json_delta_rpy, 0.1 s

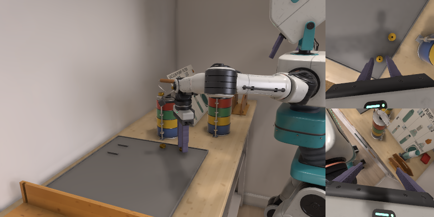R 198 -265 1198, 34 20 -92, 78 -61 15, 128. L 442 309 891, -1 0 -100, 73 -69 -1, 45. Base. Camera -54 1204 1376, 53 -80 -30, -84 -55 -2

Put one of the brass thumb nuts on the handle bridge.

{"left": {"position": {"x": -0.2, "y": -0.1, "z": -2.5}}}
